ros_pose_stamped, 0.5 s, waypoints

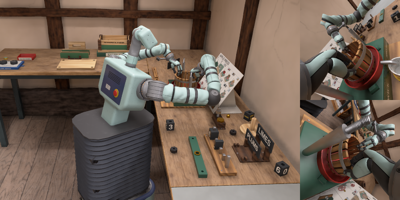R 555 -84 937, 29 8 -95, -24 97 0, 5, tips 12 30 104, 17 47 106, 4 48 105. L 520 59 937, 6 -26 -96, -23 94 -27, 5, tips 13 -31 104, 18 -49 105, 4 -50 105. Base. Camera -703 -1306 1689, 52 71 -47, 82 -58 3
right_pose: {position: {x: 0.5550, y: -0.0845, z: 0.9370}, orientation: {x: -0.121, y: 0.981, z: 0.020, w: 0.152}}
right_gripper: {position: 0.0049}
right_thumb: {thumb_x: 0.0120, thumb_y: 0.0297, thumb_z: 0.1040}
right_index: {index_x: 0.0166, index_y: 0.0466, index_z: 0.1058}
right_middle: {middle_x: 0.0037, middle_y: 0.0477, middle_z: 0.1053}
left_pose: {position: {x: 0.5201, y: 0.0586, z: 0.9369}, orientation: {x: -0.121, y: 0.984, z: -0.133, w: 0.015}}
left_gripper: {position: 0.0054}
left_thumb: {thumb_x: 0.0129, thumb_y: -0.0311, thumb_z: 0.1038}
left_index: {index_x: 0.0179, index_y: -0.0486, index_z: 0.1054}
left_middle: {middle_x: 0.0035, middle_y: -0.0495, middle_z: 0.1048}
base: {forward: 0.0000, left: 0.0000, turn_left: 0.000}

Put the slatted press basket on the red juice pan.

right_pose: {position: {x: 0.5543, y: -0.0851, z: 0.9275}, orientation: {x: -0.120, y: 0.981, z: 0.020, w: 0.152}}
right_gripper: {position: 0.0000}
right_thumb: {thumb_x: 0.0157, thumb_y: 0.0505, thumb_z: 0.0952}
right_index: {index_x: 0.0164, index_y: 0.0303, index_z: 0.0985}
right_middle: {middle_x: 0.0039, middle_y: 0.0410, middle_z: 0.1022}
left_pose: {position: {x: 0.5198, y: 0.0582, z: 0.9280}, orientation: {x: -0.121, y: 0.984, z: -0.134, w: 0.015}}
left_gripper: {position: 0.0000}
left_thumb: {thumb_x: 0.0150, thumb_y: -0.0493, thumb_z: 0.0962}
left_index: {index_x: 0.0169, index_y: -0.0342, index_z: 0.0994}
left_middle: {middle_x: 0.0033, middle_y: -0.0432, middle_z: 0.1018}
